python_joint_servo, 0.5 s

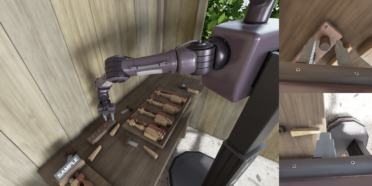R joints 84 62 -110 109 -67 -11 15, 405 -281 931, 0 0 -100, -86 -52 0, 0. L joints 81 64 -123 64 -50 14 -110, 443 546 859, 0 0 -100, -42 -91 0, 39. Torso joints 846. Base. Camera -259 608 1546, 74 -32 -59, -43 -90 -6
right.servo_j([1.475, 1.081, -1.912, 1.909, -1.176, -0.183, 0.258])
right.gripper.move(0.000)
left.servo_j([1.416, 1.121, -2.150, 1.109, -0.878, 0.236, -1.913])
left.gripper.move(0.039)
torso.move(0.846)
base.move(0.000, 0.000, 0.000)

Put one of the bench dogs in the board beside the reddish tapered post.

left.servo_j([1.391, 1.107, -2.148, 1.089, -0.857, 0.244, -1.909])
left.gripper.move(0.000)
